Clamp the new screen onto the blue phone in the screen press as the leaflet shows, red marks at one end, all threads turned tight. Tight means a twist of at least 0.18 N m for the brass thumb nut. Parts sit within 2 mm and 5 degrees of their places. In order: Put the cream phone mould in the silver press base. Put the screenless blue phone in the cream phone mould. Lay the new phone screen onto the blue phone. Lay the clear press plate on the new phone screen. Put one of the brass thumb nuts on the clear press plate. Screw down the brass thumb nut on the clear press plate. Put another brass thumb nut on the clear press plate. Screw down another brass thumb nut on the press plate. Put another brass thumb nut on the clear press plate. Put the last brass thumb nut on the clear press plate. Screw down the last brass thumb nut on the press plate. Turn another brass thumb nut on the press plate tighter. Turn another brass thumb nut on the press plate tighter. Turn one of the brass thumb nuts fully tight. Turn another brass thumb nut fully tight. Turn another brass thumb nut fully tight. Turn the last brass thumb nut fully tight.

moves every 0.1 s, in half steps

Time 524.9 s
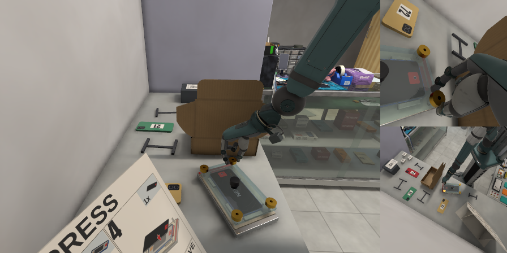C528 R533597383500600500410500543002t503535625i529558625m507545569e595465358

Rt513510498i493487495
Rt513511497
Rt514512496i493487494
Rt514514495i493486493
Ri493486493
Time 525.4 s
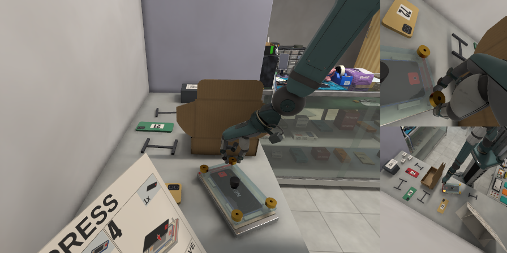C528 R533597383500600500410500543007t508530625i523561626m507545569e595465358

Rt512517494i495484494
hold
Rt504500499i497501500
Rt502497499i499503500
Rt502495500i500504500
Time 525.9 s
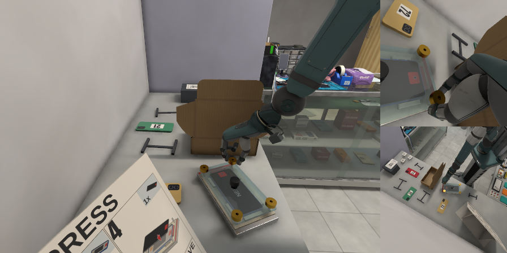C528 R533597383500600500410500543013t516527625i515565626m507545570e595465358

Rt499497500i502503500
Rt492499500i508501500
Rt486504500i513497500
Rt484507500i514493500
Rt490509500i508492499
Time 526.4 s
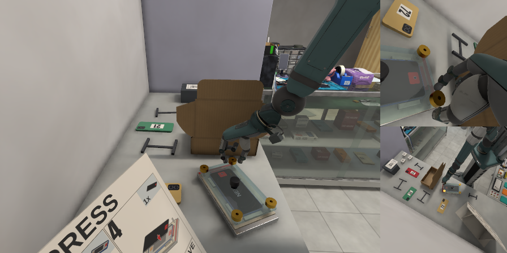C528 R533597383500600500410500543012t504527625i528564626m507545570e595465358

Rt501511499i500489498
Rt510515498i493485496
Rt513515497i492484494
Rt514509499i493487496
Ri493487495
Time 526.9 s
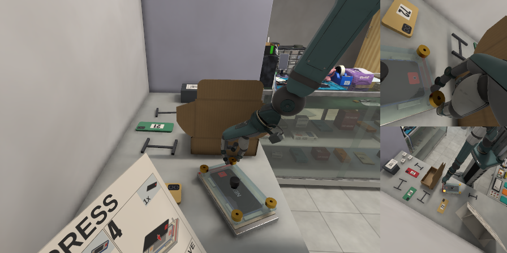C528 R533597383500600500410500543002t503535624i529558626m507545570e595465358

Rt514510498i492487495
Rt514512497i492487494
Rt514513495i493486493
Rt514515495i494485493
Rt513516494
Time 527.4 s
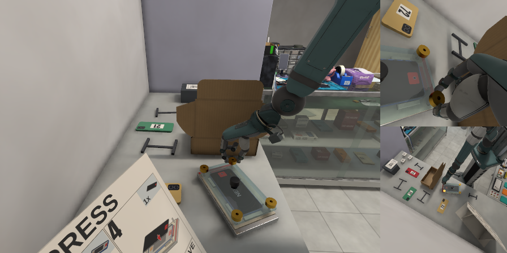C528 R533597384500600500410500543008t509530625i521562626m507545570e595465358

Rt512517494i497483494
Ri499483494
Rt505498500i498502500
Rt503495500i499505500
Rt502495500
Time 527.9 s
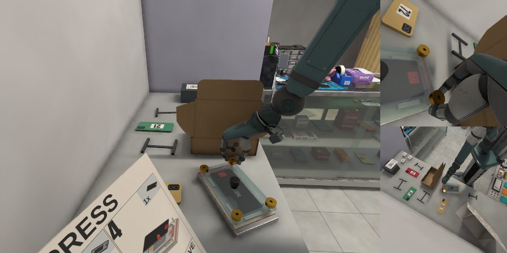C528 R533597383500600500410500543013t515527624i515565626m507545570e595465358

Rt496497500i505502500
Rt488501500i511498500
Rt484506500i515494500
Rt488508500i512492500
Rt497510500i504491499
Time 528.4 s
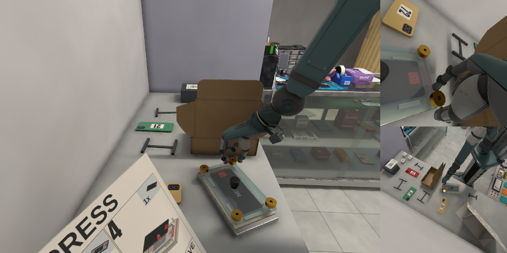C528 R533597383500600500410500543010t501529625i530562626m507545570e595465358

Rt506513499i495487497
Rt512516498i491484495
Rt514510499i493487496
hold
Rt513510497i493488494
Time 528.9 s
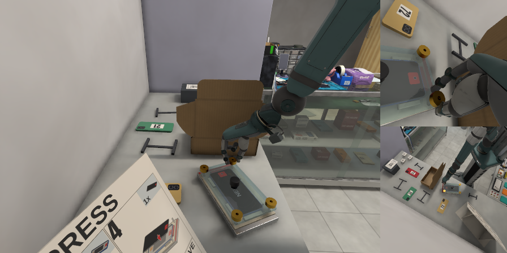C528 R533597383500600500410500543003t505533625i528558626m507545570e595465358

Rt513511496i493487493
Rt513513495i493486493
Ri494486494
Rt512516495i494485494
Rt511517494i495484494
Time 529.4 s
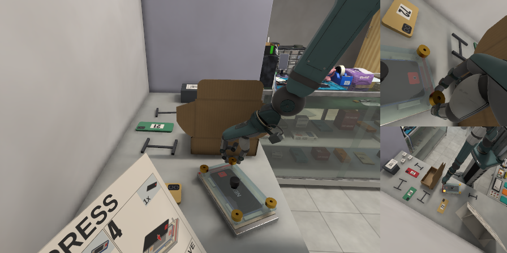C528 R533597383500600500410500543009t512530625i520562626m507545570e595465358

hold
Rt503499499i498501500
Rt501496500i499504500
Rt500495500i499505500
Rt496497500i502503500
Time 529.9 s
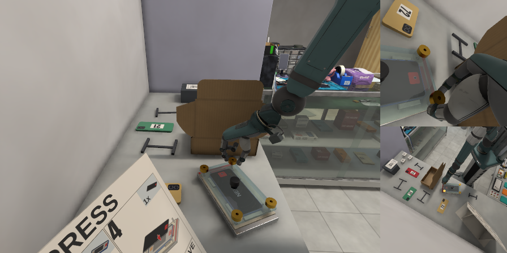C528 R533597383500600500410500543013t517527625i515565626m507545570e595465358

Rt490499500i509501500
Rt485504500i514496500
Rt485507500i514493500
Rt492509499i507492499
Rt503512499i498488498
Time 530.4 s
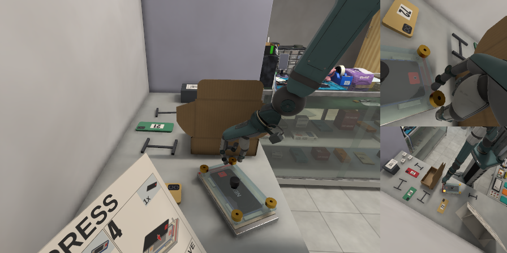C528 R533597383500600500410500543010t501528625i530562626m507545570e595465358

Rt511516498i492485495
Rt513515498i492484495
Rt513509499i493488496
Rt513509498
Rt513510497i493488494
